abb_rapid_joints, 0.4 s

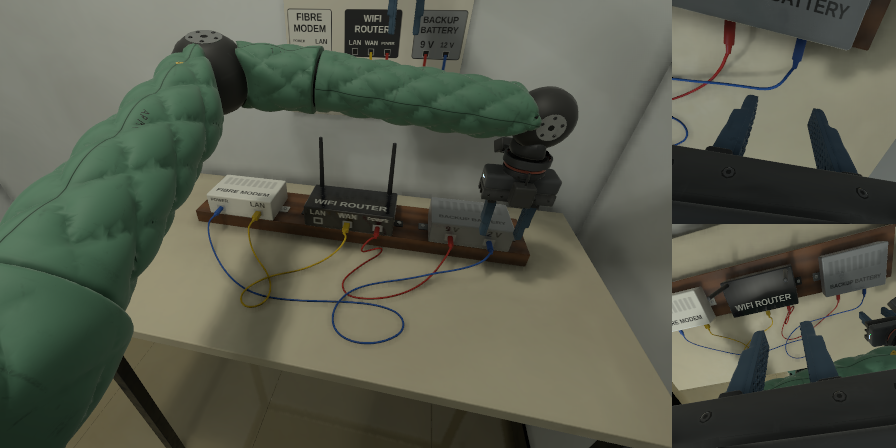R joints 125 5 -104 64 -54 96 -130, 831 145 443, 0 0 -100, 12 -99 0, 32. L joints 104 20 -99 102 101 -83 87, 709 -94 134, 1 0 -100, 12 -99 0, 50. Torso joints 507. Camera 147 31 502, 76 27 -59, 34 -94 0
T_ROB_R: MoveAbsJ [125.3,4.8,-104.5,63.8,-54.5,95.9,-130.3], vmax, fine, tool0;
T_ROB_R: g_MoveTo 31.8;
T_ROB_L: MoveAbsJ [104.3,19.6,-99.0,101.9,101.5,-83.2,87.2], vmax, fine, tool0;
T_ROB_L: g_MoveTo 49.7;
Set_torso [506.8];

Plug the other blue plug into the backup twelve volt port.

T_ROB_R: MoveAbsJ [125.3,4.7,-104.5,63.6,-54.5,96.0,-130.4], vmax, fine, tool0;
T_ROB_L: MoveAbsJ [108.9,21.8,-95.5,109.4,106.5,-85.9,92.8], vmax, fine, tool0;
